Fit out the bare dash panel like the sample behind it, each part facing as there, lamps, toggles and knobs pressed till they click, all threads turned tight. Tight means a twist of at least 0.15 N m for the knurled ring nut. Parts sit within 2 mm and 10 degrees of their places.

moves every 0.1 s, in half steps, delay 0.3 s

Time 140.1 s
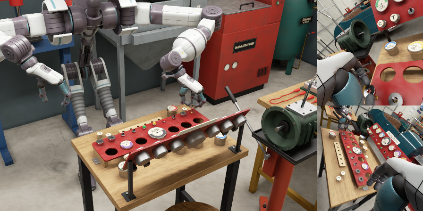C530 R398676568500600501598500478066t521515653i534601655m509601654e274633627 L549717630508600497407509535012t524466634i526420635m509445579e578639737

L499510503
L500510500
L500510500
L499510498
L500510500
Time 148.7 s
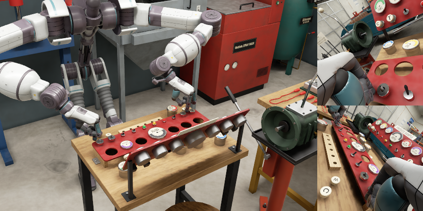C530 R436721566516599496596483479000t530555600i526560654m508554593e297643606 L541720631516599495406517530000t530445600i526440654m508446593e577643728

R513506456i500501500 L543508478i500499500
R495502455 L525500460i500499500
R479504459i500499500 L508502456
R465502471i500499500 L491500456i500499500
R455500484i500497499 L476500462i500502500
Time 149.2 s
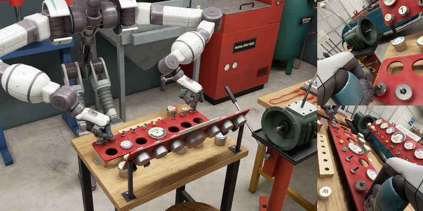C530 R446722560516599497596484479000t530554600i526562654m508554593e308644600 L553722634515599495406516529000t529446600i526440654m508446593e578642738

R451496496i501494498 L462500476e492500458
R449494507i501494498 L456500492i501505498e491498462
R463490536 L451498502i501509497
R481490559i501496499 L453494517i502513496
R517496560 L466490544i501510497
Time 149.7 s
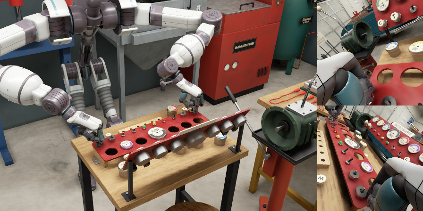C530 R438721556516599496596484479000t530555600i525563655m508554593e303644603 L549721626516599495406517530000t530445600i524432656m508446593e577642730

R545508542i500499500e527494481 L490492560
R556512512i500501500e545498471 L524504555i500499501e511496560
R549508483e545502473 L553514535i500498501e509492561
R533500463e535502480 L556508501
R513504458e525502486 L543508478
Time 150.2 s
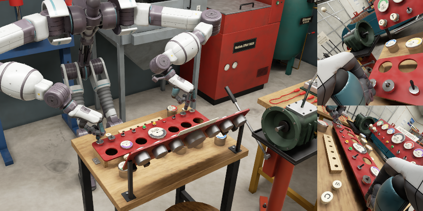C530 R440722568516599496596484479000t530555600i526560654m508554593e299643605 L542720635516599495406517530000t530445600i526442653m508446593e577643731

R495502455i499502501 L526502462
R480502456 L510502455
R466504468 L492502458
R457500483i500496499 L477502464i500503499
R451498496i501494498 L463502478
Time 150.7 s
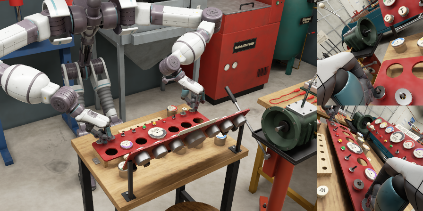C530 R446722559516599497596484479000t530554600i526563655m508554593e308644600 L553721633515599495406516529000t529445600i526439654m508446593e578642738

R450494509i501493498 L457502489e494498464
R463490536e460490525 L451498502i501507498
R480488558i500496499 L450494516
R517496558i500499500 L466490544i501509497
R546510544 L488492563i501506498
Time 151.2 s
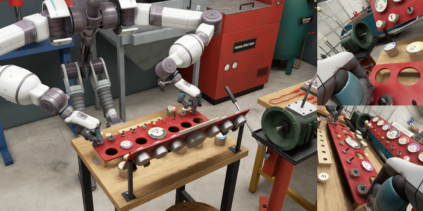C530 R435721557516599497596484479000t530555600i526560654m508554593e301644604 L547721626516599494406517530000t530445600i525432656m508446593e577642729

R557512514i500501500 L525502557i500501500
R549506483 L551514536i500501500e510496563
R533502463e537498479 L555512504i500499500
R514502455e525496486 L544504476
R495502455i499502501e510496494 L525502460i500499500
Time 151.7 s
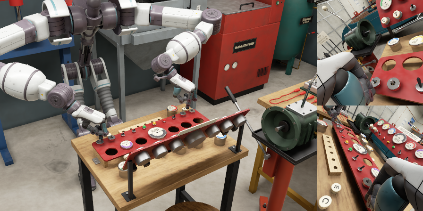C530 R444722566516599497596484479000t530554600i526559653m508554593e304644602 L546721638516599495406516530000t529445600i526440654m508446593e578642738

R477506460 L508504456i500498501
R465502471 L491502456i499497501
R458500482i501496499 L478502461
R453498495i501494498 L465502477i501505498
R450494505i501493498 L458500493i501506498
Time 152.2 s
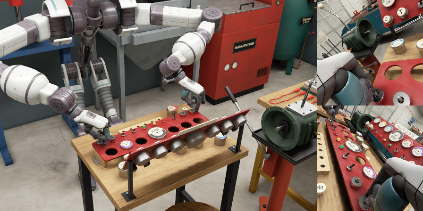C530 R444722557516599497596484479000t530555600i525565655m508554593e306644601 L553721630515599495406516529000t530445600i525435655m508446593e578642734

R466494507i501494498 L452496504i501508498
L451492517i501509497e494498479
R499498503 L467490541e502494510
Ri500501500 L490490560i500502499e509494544
L523504558e513498564
